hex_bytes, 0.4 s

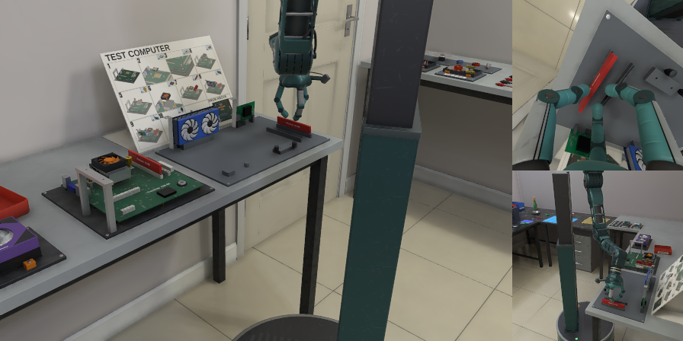R 128 514 1499, 0 100 0, -68 0 -74, 29, tips 0 -23 152, 20 11 152, -20 11 152. Base. Camera 579, 1 43 90, 100 -2 0

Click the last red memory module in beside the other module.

80A8088FA803809810CD7800800800800800800800800800800800800
